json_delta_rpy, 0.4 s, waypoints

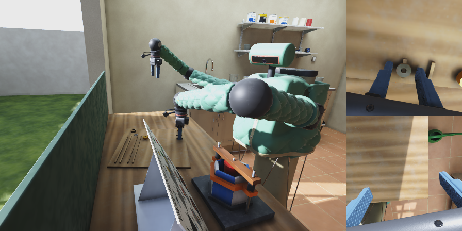R 568 -558 1174, 0 0 -100, 0 -100 0, 110. L 567 -101 889, 0 0 -100, -46 -89 0, 37. Camera 991 786 1344, -37 -87 -32, -92 38 3

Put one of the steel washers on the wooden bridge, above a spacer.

{"right": {"position": {"x": 0.4, "y": 0.2, "z": -0.1}, "rotation": {"roll": -0.1, "pitch": 0.0, "yaw": 0.0}}, "left": {"position": {"x": 0.0, "y": 0.6, "z": 0.1}, "grip": 0.00}}
